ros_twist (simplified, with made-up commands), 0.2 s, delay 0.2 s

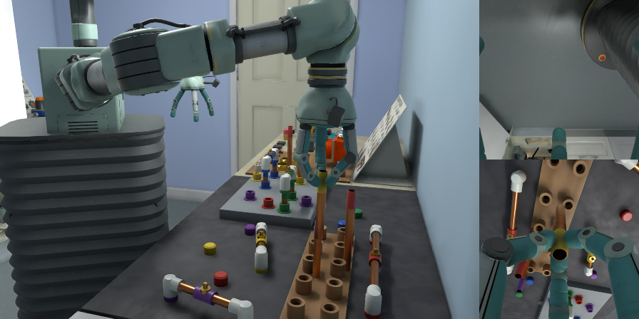R 453 -596 238, 0 0 -100, -72 70 -1, 9, tips 0 -12 146, 11 7 145, -12 6 145. L 334 301 217, 0 0 -100, 0 -100 0, 142, tips 0 82 147, 71 -41 147, -71 -41 147. Base. Camera 181 -1216 441, 20 95 -25, 98 -21 0

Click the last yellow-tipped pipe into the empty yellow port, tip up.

right_twist: {linear: {x: 0.022, y: 0.244, z: 0.024}, angular: {x: 0.01, y: 0.01, z: -0.28}}
right_gripper: {position: 0.000}
right_thumb: {thumb_x: 0.000, thumb_y: 0.000, thumb_z: 0.000}
right_index: {index_x: 0.000, index_y: 0.000, index_z: 0.000}
right_middle: {middle_x: 0.000, middle_y: 0.000, middle_z: 0.000}
left_twist: {linear: {x: 0.000, y: 0.000, z: 0.000}, angular: {x: 0.00, y: 0.00, z: 0.00}}
left_gripper: {position: 0.142}
left_thumb: {thumb_x: 0.000, thumb_y: 0.000, thumb_z: 0.000}
left_index: {index_x: 0.000, index_y: 0.000, index_z: 0.000}
left_middle: {middle_x: 0.000, middle_y: 0.000, middle_z: 0.000}
cmd_vel: {linear: {x: 0.000, y: 0.000}, angular: {z: 0.00}}
